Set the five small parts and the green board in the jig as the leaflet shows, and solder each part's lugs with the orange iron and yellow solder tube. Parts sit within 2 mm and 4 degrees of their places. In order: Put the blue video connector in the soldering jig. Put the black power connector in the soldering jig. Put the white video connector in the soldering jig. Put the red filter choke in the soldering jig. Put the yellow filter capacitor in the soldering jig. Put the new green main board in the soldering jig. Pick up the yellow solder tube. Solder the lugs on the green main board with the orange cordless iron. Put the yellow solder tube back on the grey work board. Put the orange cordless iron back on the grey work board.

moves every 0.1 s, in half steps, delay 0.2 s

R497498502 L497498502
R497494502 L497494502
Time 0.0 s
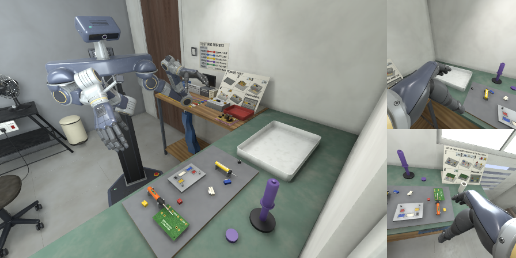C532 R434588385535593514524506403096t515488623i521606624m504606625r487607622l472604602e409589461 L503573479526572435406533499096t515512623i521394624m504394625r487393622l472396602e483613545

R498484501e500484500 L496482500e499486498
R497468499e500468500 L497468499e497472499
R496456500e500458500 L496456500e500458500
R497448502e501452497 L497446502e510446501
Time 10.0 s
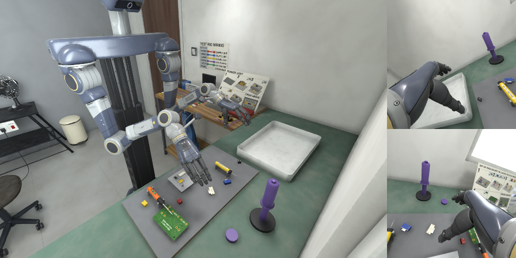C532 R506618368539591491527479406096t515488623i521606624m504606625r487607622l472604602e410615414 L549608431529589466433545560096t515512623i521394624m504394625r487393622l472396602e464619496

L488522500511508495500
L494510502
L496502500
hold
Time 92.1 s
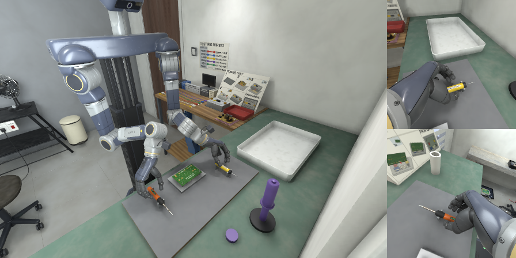C532 R459639362532592479427511433033t515522625i521570625m504571626r488572622l472574609e398618425 L532639402532581452426490433033t515477625i523429625m506429625r490460566l479461560e470617480

R498522501 L498522501
R498516501500500500500 L498516501500502500500
R499510503 L499510503
R499504503
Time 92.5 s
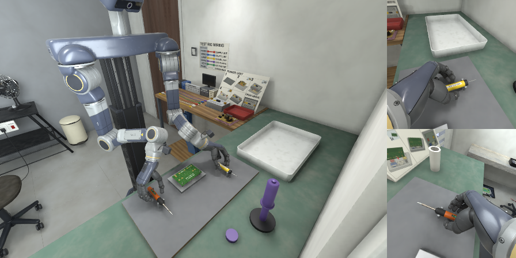C532 R459644363533592479426511433033t515522625i521570625m504571626r488572622l472574609e396619425 L532644402532581452426490433033t515477625i523429625m506429625r490460566l479461560e470617481

L498500501
L498500501
Rt500505500i500495500m500495500r500495500l500495500 Lt500494500i500505500m500505500
hold
Rt500505500i500495500m500494500r500495500l500495500 Lt500494500i500505500m500505500
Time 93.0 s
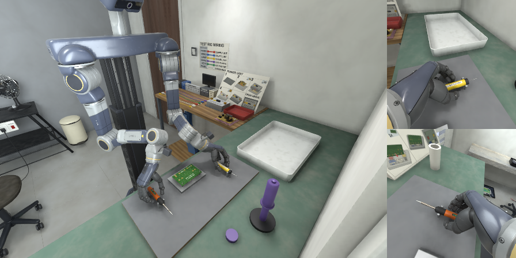C532 R459646363532592479426511433033t515522625i521570625m504571626r488572622l472574609e395619425 L532646402532581451426490434033t515477625i523429625m506429625r490460566l479461560e470617482

Rt500505500i500495500m500494500r500495500l500495500 Lt500494500i500505500m500505500
Rt500505500i500495500m500494500r500495500l500495500 Lt500495500i500505500m500505500
Rt500505500i500495500m500494500r500495500l501500500 Lt500495500i500505500m500505500
Rt500505500i500494500m500494500r500495500 Lt500494500i500506500m500505500
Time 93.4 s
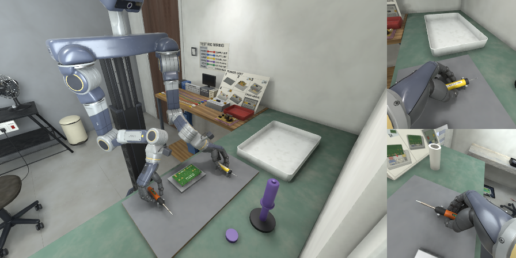C532 R459646363532592479426511433021t515528625i521565626m504564626r488566622l472568609e395619425 L532646402532581452426490434020t515470625i523435626m506435625r490460566l479461560e470617482

Rt500502499i500499499m500499499r500493500l500498500 Lt500497499i500502500m500501500
Rt500510497i500495498m500498498l500499500 Lt501489496i499505498m500504498r500500498l500500499
Rt501518493i500491496m500495497 Lt502480492i498509496m499507496r500500497l501500497
Rt502523491i500488496m500493497r500496499l500498499 Lt503475490i498512495m499510494
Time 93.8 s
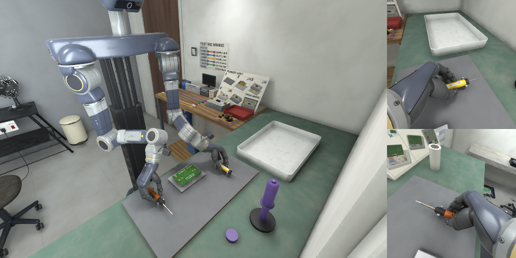C532 R459646363532592479426511433015t515531625i521561626m504560626r488559622l473568609e395619425 L532646402532581452426490434014t515468626i524438626m506439626r490460566l479461560e470617482

Rt502522492 Lt502477491m499510495r500500497
Ri499487495r501496498 Lr500500497l501500498
Lm500509496l501500498
Lr500500497l500500498
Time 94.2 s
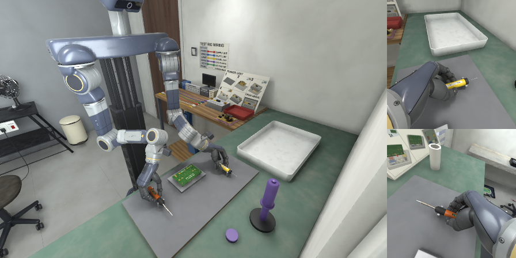C532 R459646363532592479426511433012t516534624i521561625m504560625r487557622l473567609e395619425 L532646402532581452426490434011t515466624i524439625m506440624r490460563l479461557e470617482

Ri499487496r500497499 Lr500500497l500500498
hold
Lr500499497l500499498
hold
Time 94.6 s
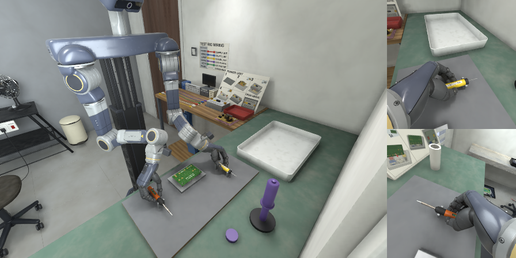C532 R459646362533592479427511433012t516533624i521561625m504559625r488556622l473567609e395619425 L532646402532581452426490434011t515466624i524439625m506440624r490460559l479461554e470617482

L500498504
Li498512496r499499499l500499499
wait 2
R499494503 L501494502t503477491m500509497r500498499l500499499
R499488503 L502488503
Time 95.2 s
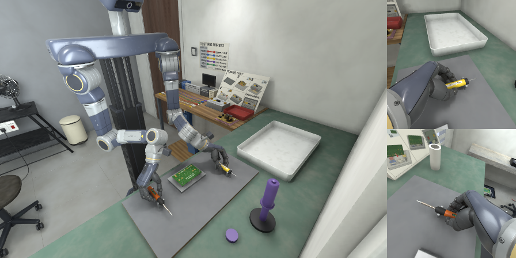C532 R459646362533592479427511433012t516533624i520561625m504559625r487556622l473567609e395619425 L532646402532581451426490434011t515466624i524439625m506440624r490459557l478459552e470618482

R500478500497496502500 L503480508502506499500
R499470498495488503500 L505474511505512497500
R499466498492478505500 L505472511509520492500
R503466498486470509500 L505472511514530489500
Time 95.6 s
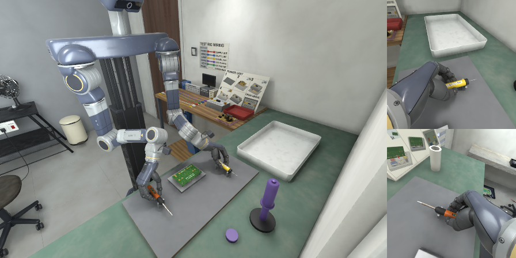C532 R459643362532592479427510432012t516533624i520561626m504559625r487556622l473566609e396619425 L532644403531582452425490435011t515466624i524439625m507440625r490457556l478458551e470618482

R508470502484462512500 L503478512516538488500
R512476504482456513500 L500484512516542485500
R517482508481454514500t500521492 L497488511516546485500
R518484510481454514500 L496490509516546485500
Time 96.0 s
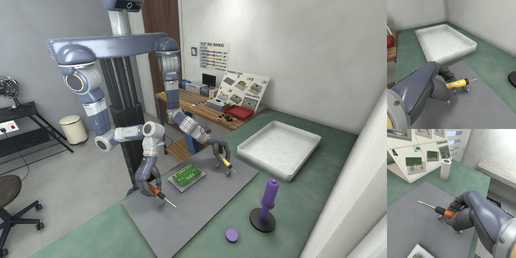C532 R460637362531592478444499417012t516533624i520561626m504559625r487555622l472566609e392619425 L533638405527584453412501452011t515465624i524439625m507440625r490457556l478458551e469618487

R521486511481454514500 L495490508515546486500
R522488512482452513500 L494490506515546486500
R523488514484452515500 L493492504515548486500
R523488514482454516500 L490492504513548487500
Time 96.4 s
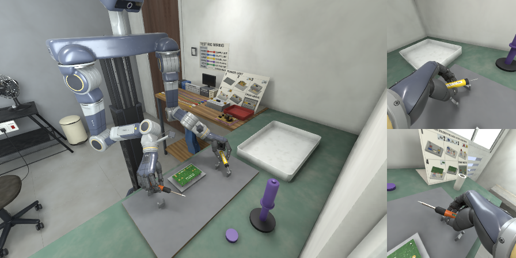C532 R465633363529593475477481404012t515533624i520561626m504559625r487555622l472566609e385619426 L532636407520587456402516486011t515465624i524439625m507440625r490457556l478458551e466619496

R523488514482454513500 L490492504511548488500
R524490516484452515500 L492492505511548488500
R526490515484454515500 L490494504510548489500
R526488515484454515500 L489494502510550489500
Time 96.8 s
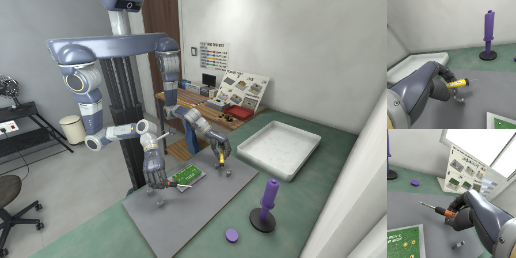C532 R470631366527592473515468406012t515533624i520561626m504559625r487555622l472566609e380618426 L531635408513590459406525523011t515465624i524439625m507440625r490457556l478458551e463619502

R524488516485452517500 L489492502510550489500
R527490516483452518500 L489492502507550489500
R528490518483454518500 L487494499505550490500
R529488520485454517500 L487494499506550491500
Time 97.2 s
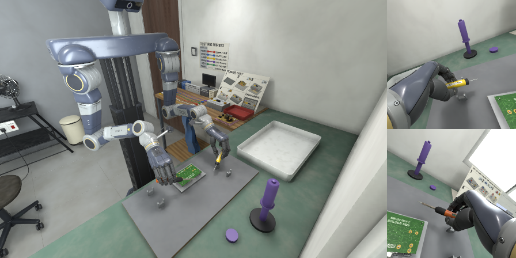C532 R476629369525593472551462423012t515533624i520561626m504559625r487555622l472566609e378618427 L528634408506593463423528558011t515465624i524439625m507440625r490457556l478458551e461618503

R530488521485452517500 L485494498505552492500
R532490520485452517500 L483494496502552492500
R532492520486454518500 L482494495502550492500t503478492m499510495
R529494520487458517500 L481496493502546492500
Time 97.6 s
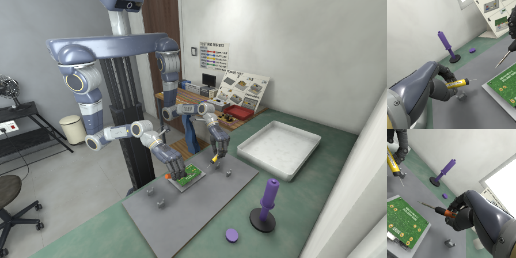C532 R483627373523592469579463451012t515533624i520561626m504559625r487555622l472566609e382618427 L526633408499594466452530583011t515465624i524439625m507440625r490457556l478458551e463619498

R522496517490466514500 L482500495501536494500
R516500514492476510500 L485502495501526497500
R509502511496486505500 L491504496499516498500
R503502505498494501500 L494504499500508500500
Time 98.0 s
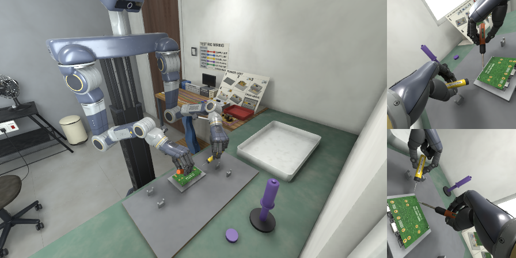C532 R489626377522592467594471481012t515533624i520561626m504559625r487555622l472566609e390619426 L522632407493595468484530594011t515466624i524439625m506440625r490457556l478458551e467619492

R499502503
L498500501
Rt500520493i500486495m501495498r500497499
hold
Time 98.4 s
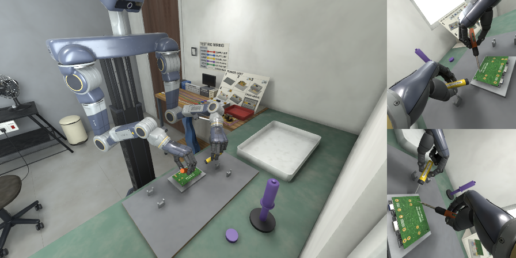C532 R491626378522592467596473488012t515533624i520561626m504559625r487555622l472566609e391619426 L521633406491595469492530595011t515466624i524439625m506440625r490457556l478458551e469619490

hold
hold
hold
hold
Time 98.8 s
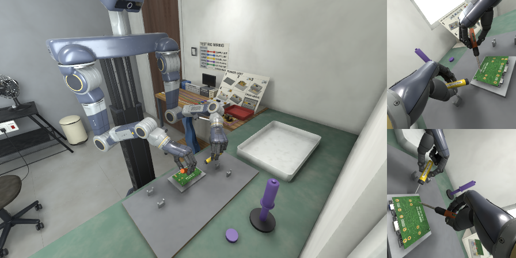C532 R491626378522592467596473488012t515533624i521561625m505559625r487555622l472566609e391619426 L521633406491595469492530595011t515466624i524439625m506440625r490457556l478458551e469619490

hold
L497498499
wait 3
R498500504 L494502502
R498500508 L490506499
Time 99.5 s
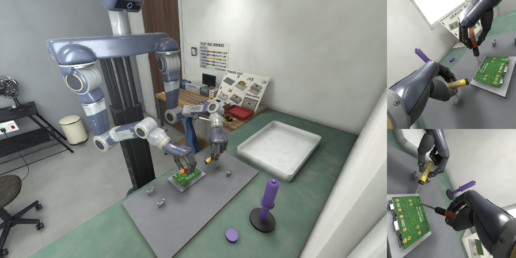C532 R491626378522592467595473488012t515533624i521561625m505559625r487555622l472566609e391619426 L520633406491595469491530595011t515466624i524439625m506440625r490457556l478458551e469619490

R497502511 L487508499
R497502511 L490508499
R497500507 L493504500
hold
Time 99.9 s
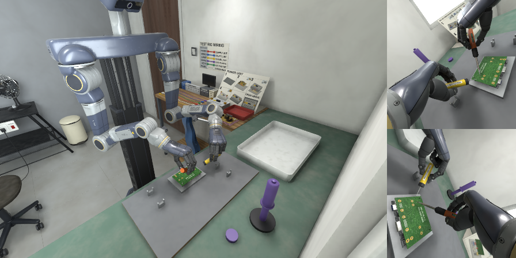C532 R491627380522592467596473488012t515533624i521561625m505559625r487555622l472566609e390619426 L519635405491595469491530595011t515466624i524439625m506440625r490457556l478458551e468619491

hold
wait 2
Rr501496498
hold
hold
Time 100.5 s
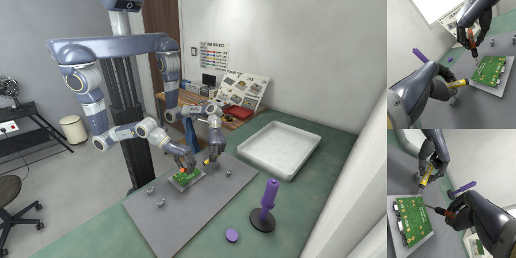C532 R491627380522592467595473488012t515533624i521561625m505559625r487555622l472566609e389619426 L518635405491595469491530595011t515466624i524439625m506440625r490457556l478458551e467619492

R498500504
R498502504 L498500501
R499504506 L496502500
R499506506 L494504502t504478492i498513496
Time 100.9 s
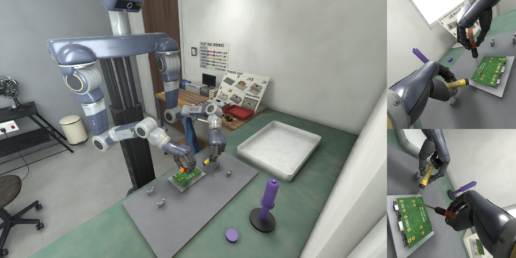C532 R490627380522592467596473488012t515533624i521561625m505559625r487555621l472566609e389619426 L518635405491595469491530595011t515466624i524439625m506440625r490457556l478458551e467619492

R499504506 L491504501
L490504499
L493504500
L496502500
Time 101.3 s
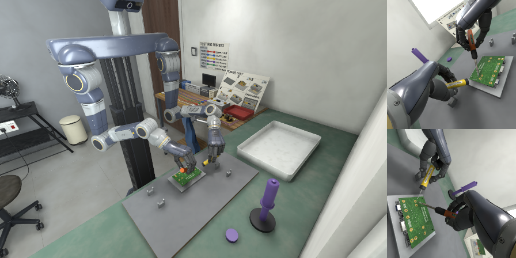C532 R491629381522592467595473488012t515533624i521561625m505559625r487555621l472566609e388619426 L517636405491595469492530595011t515466624i524439626m506440625r490457556l478458551e467619493

hold
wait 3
L501496502
L504494502
R497494499 L508492505
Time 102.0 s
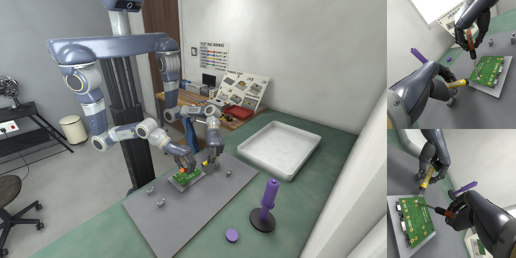C532 R491629381522592467595473488012t515533624i521561625m505559625r487555621l472566609e388619426 L517637405491595469491530595011t515466624i524439626m506440625r490457556l478458551e466619493

R495492496 L508492505
R493492493 L501494497
R489494490 L493496493
R487496491t501520493m500496499r501497499 L487498491
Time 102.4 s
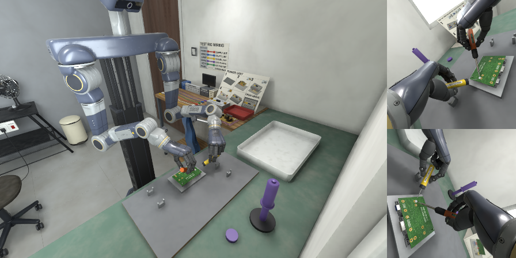C532 R490628381522592467596473488012t515533624i521561625m505559625r487555621l472566609e389619426 L518636406491595469491530595011t515466624i524439626m506440625r490457556l478458551e467619492

R489498493 L489498493
R492498495
L498500501499500498500
L498500501
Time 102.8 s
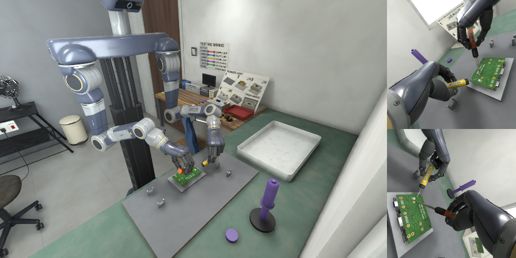C532 R488627379522592467595473488012t516533624i521561625m504559625r488555621l472566609e388619426 L517635404491595469492530595011t515466624i524439626m506440625r490457556l478458551e467619492

hold
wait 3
R499500503
R498502504
R499504506 L496500500
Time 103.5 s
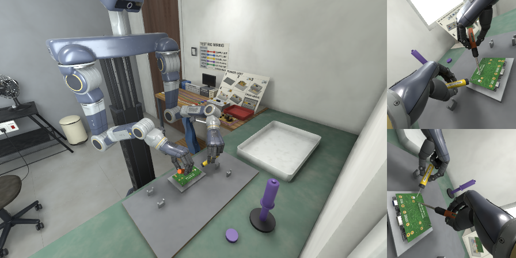C532 R488627378522592467595473488012t516533624i521561625m504559626r488555622l472566609e388619426 L516635403491595469492531595011t515466624i524439626m506440625r490457556l478458551e467619492

R499504506 L491502501
R499502506 L488502500
L488502500
L490502499
